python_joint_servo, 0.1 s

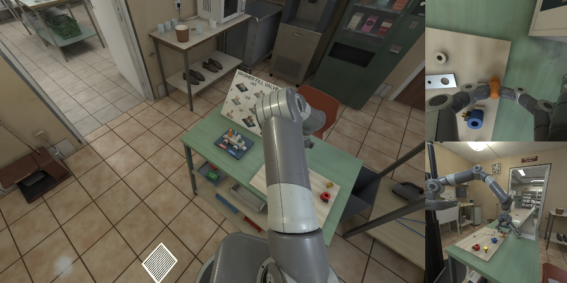R joints -21 63 -43 88 37 58 -37, 669 -89 44, 2 -1 -100, 94 -34 2, 12, tips 0 -21 158, 30 122 160, 0 14 160, -30 121 160. Torso joints 874. Base. Camera 14 176 877, 61 16 -78, 25 -97 0
arm.servo_j([-0.360, 1.095, -0.754, 1.539, 0.643, 1.015, -0.649])
arm.gripper.move(0.012)
arm.move_thumb(0.000, -0.021, 0.158)
arm.move_index(0.030, 0.122, 0.160)
arm.move_middle(0.000, 0.014, 0.160)
arm.move_ring(-0.030, 0.121, 0.160)
torso.move(0.874)
base.move(0.000, 0.000, 0.000)

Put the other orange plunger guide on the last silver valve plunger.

arm.servo_j([-0.361, 1.093, -0.755, 1.539, 0.642, 1.016, -0.649])
arm.gripper.move(0.000)
arm.move_thumb(0.000, -0.016, 0.156)
arm.move_index(0.030, 0.114, 0.166)
arm.move_middle(0.000, 0.006, 0.157)
arm.move_ring(-0.030, 0.113, 0.166)
